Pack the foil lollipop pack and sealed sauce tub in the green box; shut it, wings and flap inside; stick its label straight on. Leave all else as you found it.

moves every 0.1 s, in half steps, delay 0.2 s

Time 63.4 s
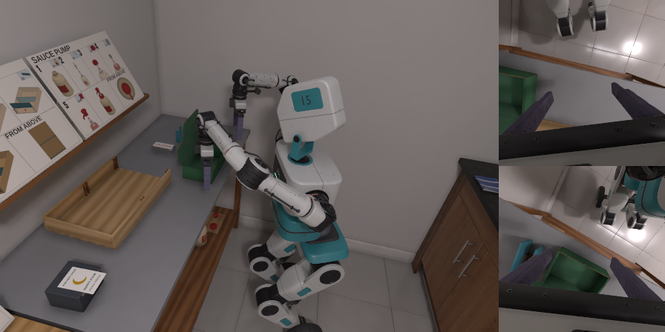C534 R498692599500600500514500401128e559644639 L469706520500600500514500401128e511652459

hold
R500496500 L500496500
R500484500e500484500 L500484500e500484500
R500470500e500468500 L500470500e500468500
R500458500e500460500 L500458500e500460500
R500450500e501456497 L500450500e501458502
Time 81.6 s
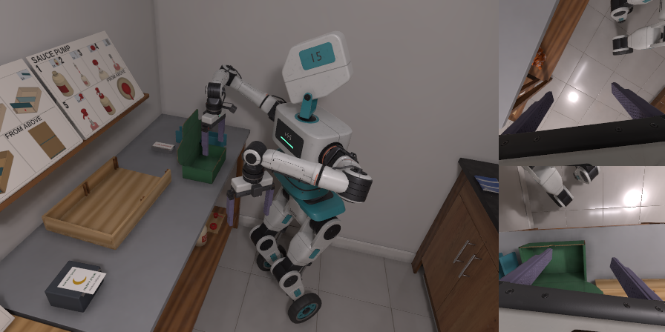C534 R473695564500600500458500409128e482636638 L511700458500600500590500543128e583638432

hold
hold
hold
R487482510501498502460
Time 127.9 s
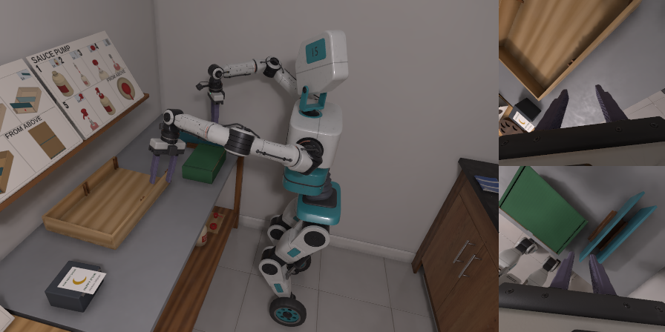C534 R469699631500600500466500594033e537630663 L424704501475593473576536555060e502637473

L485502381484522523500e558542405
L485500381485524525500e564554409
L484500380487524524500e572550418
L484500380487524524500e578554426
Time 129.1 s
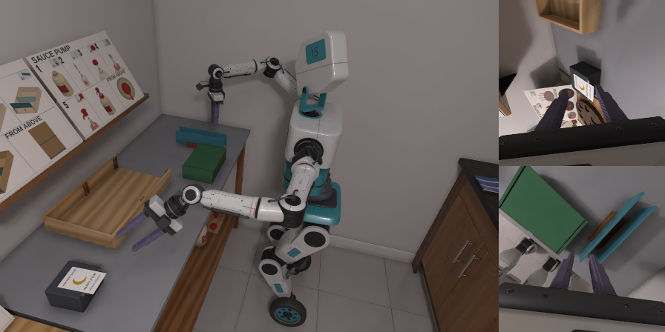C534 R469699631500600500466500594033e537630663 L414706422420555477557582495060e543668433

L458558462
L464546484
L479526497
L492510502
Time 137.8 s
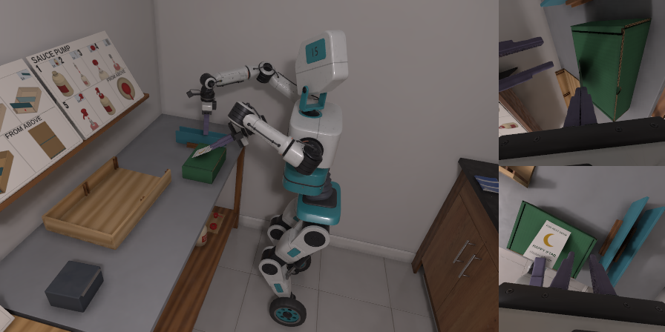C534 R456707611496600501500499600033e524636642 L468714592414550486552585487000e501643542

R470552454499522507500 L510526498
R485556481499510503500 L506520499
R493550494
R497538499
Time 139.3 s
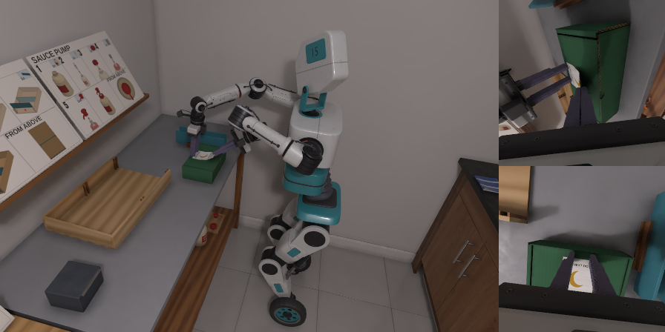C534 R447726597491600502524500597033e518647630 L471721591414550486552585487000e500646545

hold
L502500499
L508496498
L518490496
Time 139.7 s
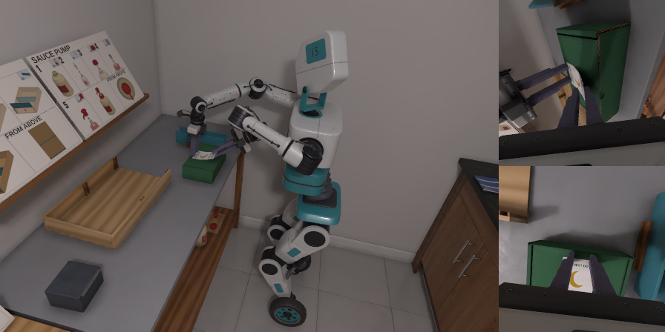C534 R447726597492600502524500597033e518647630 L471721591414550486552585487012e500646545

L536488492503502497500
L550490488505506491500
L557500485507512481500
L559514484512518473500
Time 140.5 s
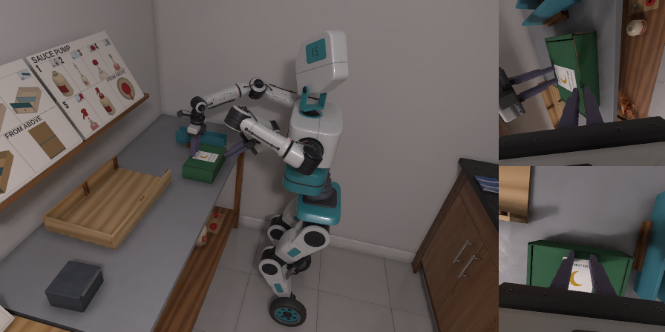C534 R447726597491600502524500597033e518647630 L487724587428569505568572485012e494645528

L484538503504510485500
L482524504
L486512504
L493506503
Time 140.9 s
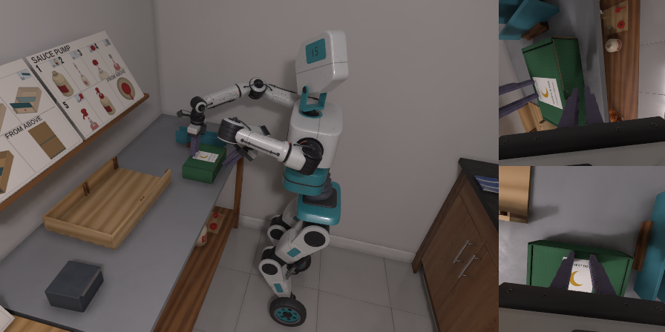C534 R447726597492600502524500597033e518647630 L485734588440579515576562481012e491650519

hold
hold
hold
hold
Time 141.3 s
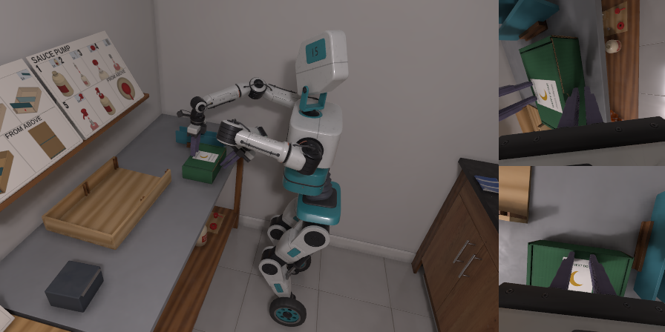C534 R447726597492600502524500597033e518647630 L483736588440579515576562481012e490650519

R498506501
R502506499
R505508497
R515508495
R528510494
R533510491
R537512490
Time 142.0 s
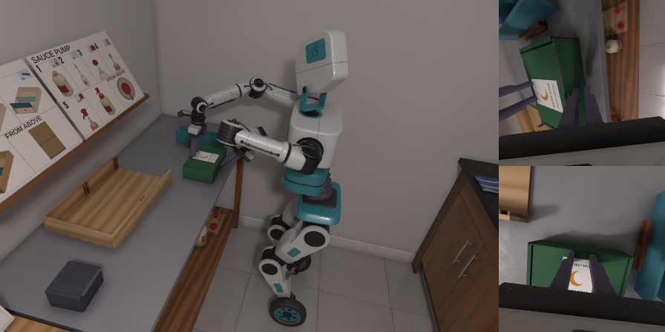C534 R449726597491600502524500597033e519645633 L483736588440579515577562481012e490650519

R539512489
R541512490
R543512489
R543512489
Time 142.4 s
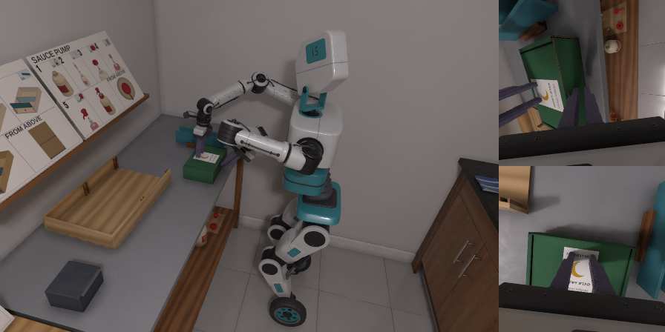C534 R455726595489599503524500597033e521640637 L484735588441579515577561481012e490650519

R541512490
R541512490 L496500500
R541514490
R541514490
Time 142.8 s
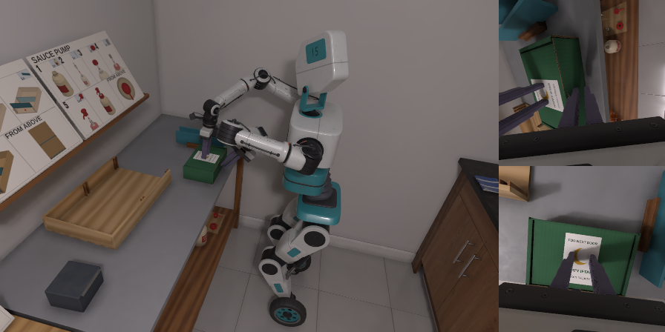C534 R463727593490599502524500597033e523636639 L484736588441579515577561481012e490650519

R536514492
R528514494
R520514495
R514512496
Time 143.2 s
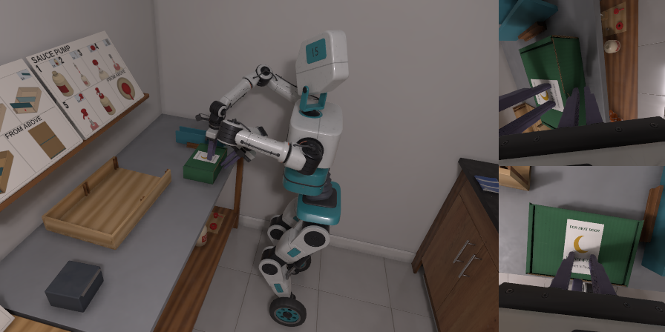C534 R469727592489599503524500597033e525634641 L484735588441579515577561481012e490650519

hold
hold
hold
R506494499 L506480495500500500500
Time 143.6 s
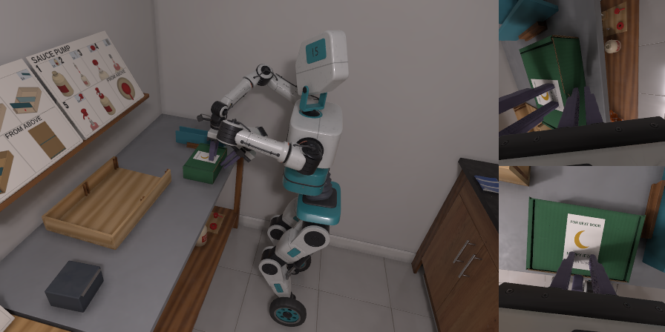C534 R470727592490599502524500597033e525634641 L484735588440579515577561481012e490650519

R507472501498500496527 L514456487498500496540
R499440518 L502438466496500486540
R499422540 L482428442494500478540
R499422564 L469426428494500472540
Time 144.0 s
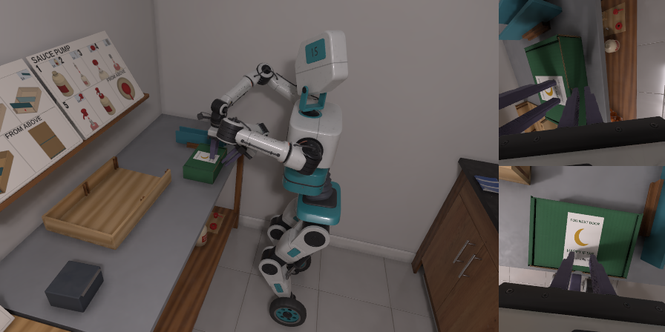C534 R471720593492600502524500597033e527631643 L485727584444582513579558480012e491645513

R500428581 L466426426492500468540
R502430590 L464426426492500468500
R502434585 L467430429493500470500
R500452562 L475448445494500478500
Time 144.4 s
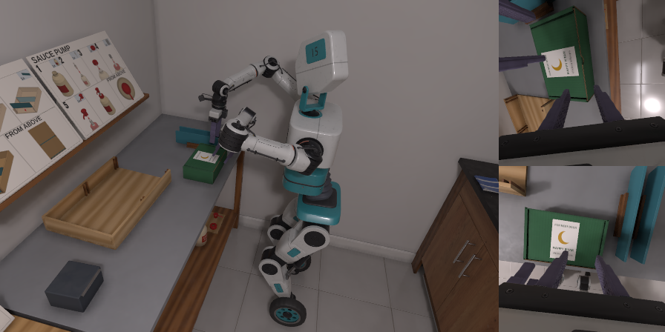C534 R471704610491600501524501597060e535625655 L477710568464593509590538478060e496639488

R501470539 L484468465496500486500
R500486520 L491484484
L496494495497498499500
hold
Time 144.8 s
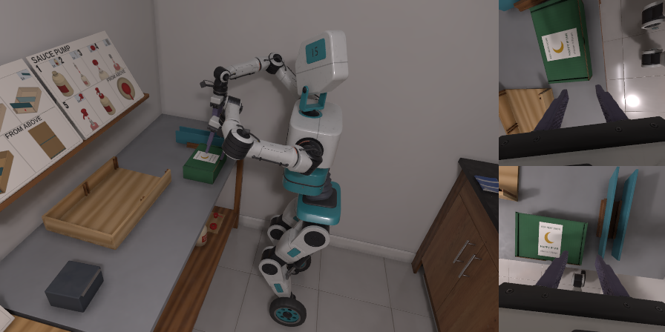C534 R471696620492600501524501597060e539624660 L474702560475597507594526477060e498639480

L500502500
hold
hold
hold
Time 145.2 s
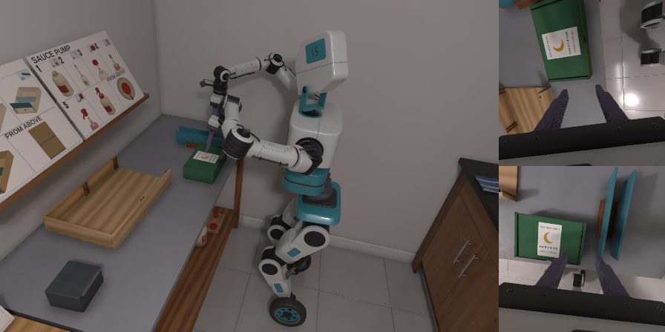C534 R471696620492600502524500597060e539624660 L474702560475597506594526477060e498638481

hold
hold
hold
hold
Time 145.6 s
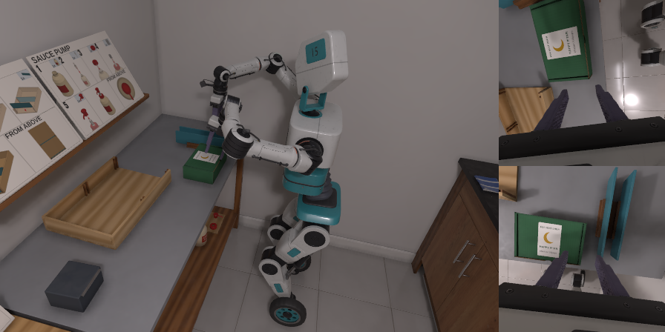C534 R471696620492600502524500597060e539624660 L474702560475597506594526477060e498638481

hold
hold
hold
hold
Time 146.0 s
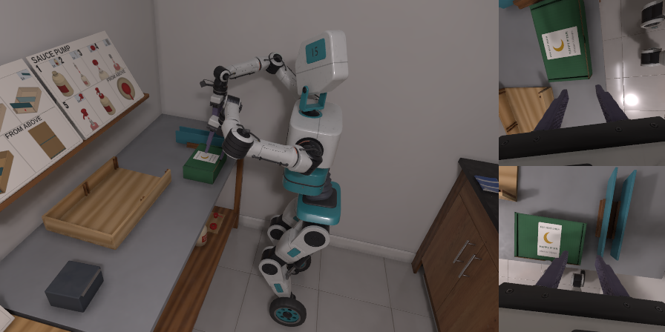C534 R471696620492600502524500597060e539624660 L474702560475597506594526477060e498638481

done
